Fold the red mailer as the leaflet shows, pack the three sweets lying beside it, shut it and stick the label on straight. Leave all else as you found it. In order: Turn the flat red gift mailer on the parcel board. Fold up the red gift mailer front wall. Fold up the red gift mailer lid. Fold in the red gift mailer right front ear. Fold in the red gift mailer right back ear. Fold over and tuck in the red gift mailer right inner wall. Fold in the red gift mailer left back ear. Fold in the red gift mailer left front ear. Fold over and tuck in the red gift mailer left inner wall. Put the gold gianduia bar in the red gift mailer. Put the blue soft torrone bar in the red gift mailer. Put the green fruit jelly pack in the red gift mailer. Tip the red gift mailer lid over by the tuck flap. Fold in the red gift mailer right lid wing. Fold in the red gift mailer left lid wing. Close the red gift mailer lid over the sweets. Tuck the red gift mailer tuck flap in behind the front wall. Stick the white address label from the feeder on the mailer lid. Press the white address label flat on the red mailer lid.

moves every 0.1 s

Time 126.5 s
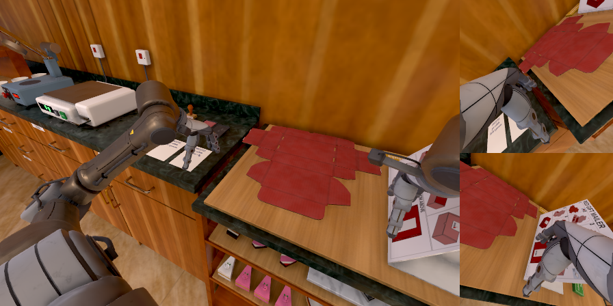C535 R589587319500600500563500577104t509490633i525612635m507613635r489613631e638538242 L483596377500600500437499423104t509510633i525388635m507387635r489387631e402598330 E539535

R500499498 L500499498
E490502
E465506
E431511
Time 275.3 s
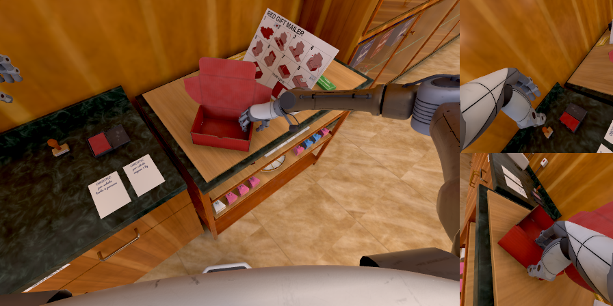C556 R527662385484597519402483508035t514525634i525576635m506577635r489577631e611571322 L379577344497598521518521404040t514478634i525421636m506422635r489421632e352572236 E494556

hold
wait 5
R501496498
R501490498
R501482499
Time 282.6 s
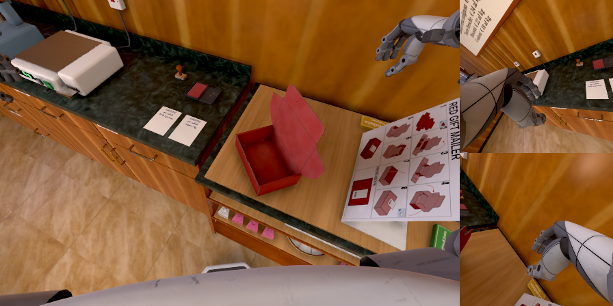C556 R603577368499598521499479598035t514525634i525576635m506576635r489577631e653518258 L379577345497598521518521404040t514478634i525421636m506422635r489421632e352572237 E494556

E481496
E452490
E421483
E401479
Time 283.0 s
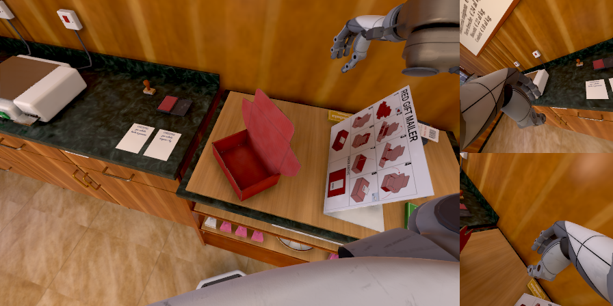C554 R571578385495598520478479595035t514525634i525576635m506576635r489577631e643519289 L357578315492598520538521410040t514478634i525421636m506422635r489421632e353573204 E482554

E402480
E424484
hold
hold
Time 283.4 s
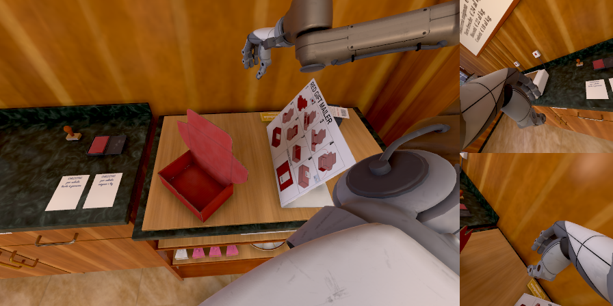C550 R521580397489598518450479584035t514525634i525576635m506576635r489577631e618521327 L338579265487598516564521426040t514478634i525421636m506422635r489421632e368575158 E464550

hold
hold
hold
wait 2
R513513513500505496500t499497500i500504500m500503500r500504500
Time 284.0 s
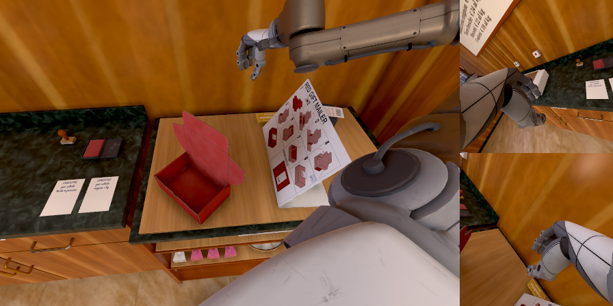C550 R518580397489598517449479583035t514525634i525576635m506576635r489577631e617521329 L338579263486598516565521427040t514478634i525421636m506422635r489421632e369575156 E464550

R525526527500510492500t499493500i500507500m500507500r500507500
R530533533500511492500t498491500i500510500m500510500r500510500
R531533534501510492500t498490500i500511500m500511500r500510500
R530533534501509492500t498489500i500511500m500511500r500511500
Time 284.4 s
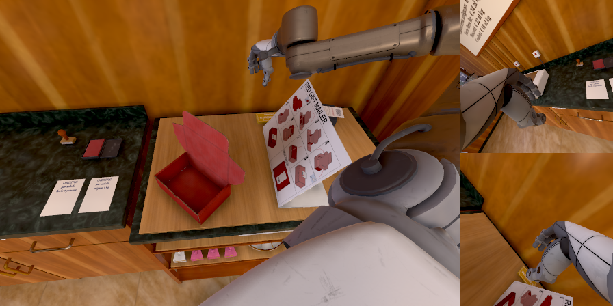C550 R529591408500598518458484589052t513517634i525585635m506585635r489586631e615527333 L338580263486598516565521427040t514478634i525421636m506422635r489421632e369575156 E464550

R528533534500508493500t498489500i500510500m500510501r500511500
R524535534500508494500t498489499i500510500m500510500r500511500
R520537535500508494500t499491500i500508500m500508500r500508500
R516538537500507494500t499495500i500505500
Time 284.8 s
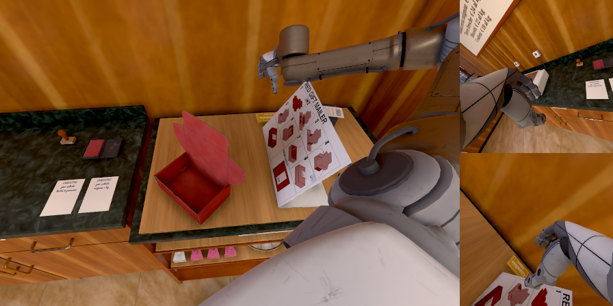C550 R541608425513598516469489594082t511502634i525600636m506600635r489601631e611538340 L338579263486598516565521427040t514478634i525421636m506422635r489421632e369575156 E464550

R514539538500507494500
R513539538500507494500m500501500e474534522
R512539537500507494500e471533520
R511540534500506494500
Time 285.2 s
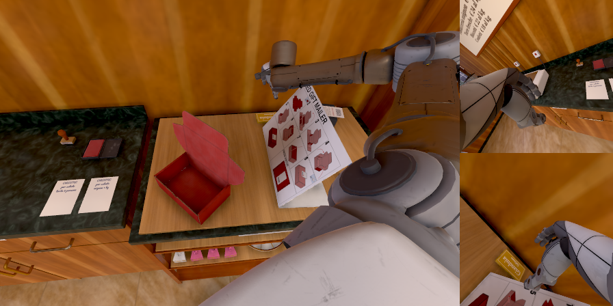C550 R547625442523597512478493597086t510500634i525602636m506602635r489602631e601553348 L338580263486598516565521427040t514478634i525421636m506422635r489421632e369575156 E464550

R511544530500506494500
R511548524500506495500
R511550518500506495500
R511552511501505496500
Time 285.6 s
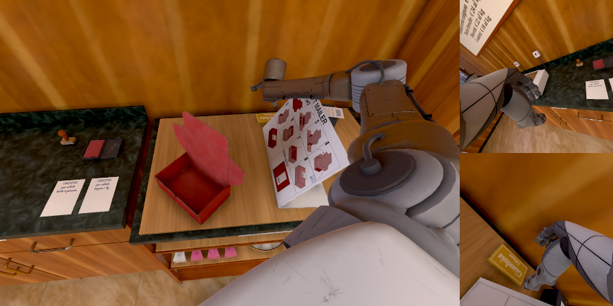C550 R551643452530595508486496599086t510500634i525602636m506602635r489602631e588569354 L338580263486598516565521427040t514478634i525421636m506422635r489421632e370575156 E464550

R509550506501504497500e473534503
R506531502
R502509501
R501499499
